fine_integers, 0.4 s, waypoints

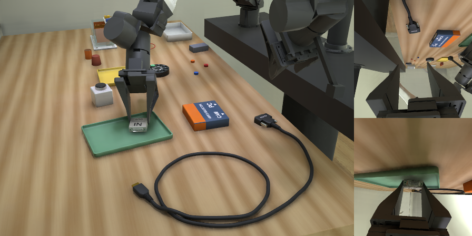R 538 55 781, 25 68 -69, -94 35 1, 39. L 252 200 910, 0 -73 -68, 100 6 -6, 60. Camera 723 853 1230, -29 -83 -48, -94 34 -2
53757,5532,78075,-13727,19825,6018,3927,25243,20007,91016,16720,18128,-7913,6000

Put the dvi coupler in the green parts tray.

54120,5803,77700,-13688,19650,5955,5629,25256,20001,91001,16720,18130,-7915,5999
